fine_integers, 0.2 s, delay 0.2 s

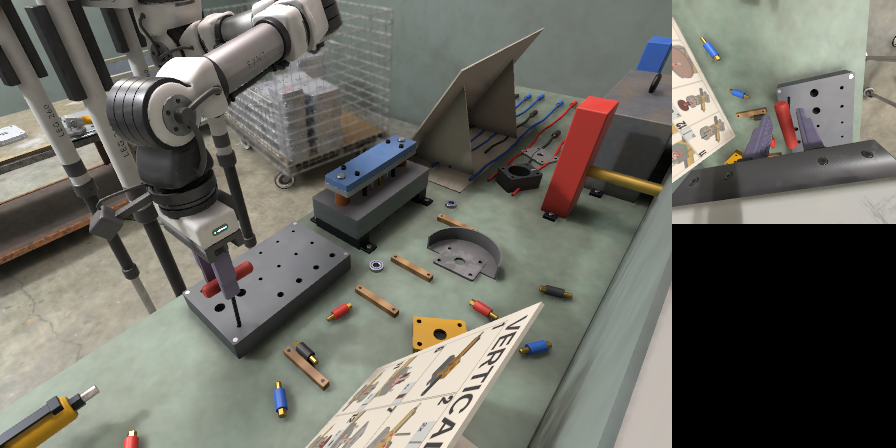R 654 -381 987, 8 -2 -100, -96 25 -8, 34. Base. Camera 966 -596 1343, -41 67 -62, 87 48 -5
65352,-38114,98717,-18921,24447,-1055,3438,0,0,0

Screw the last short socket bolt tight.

63421,-37549,105970,-18922,24445,-1051,7038,-6,2,-1
